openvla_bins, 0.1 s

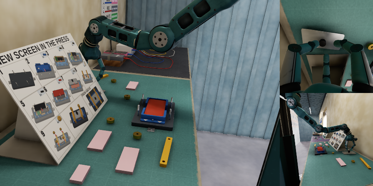R -217 -63 1047, -4 93 37, 76 27 -59, 44, tips 0 -31 152, 27 15 153, -26 15 152. Base. Camera 408, 5 -93 -37

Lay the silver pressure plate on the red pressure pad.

125 130 128 128 126 127 76 128 128 128 128 128 128 128 128 128 128 128 128
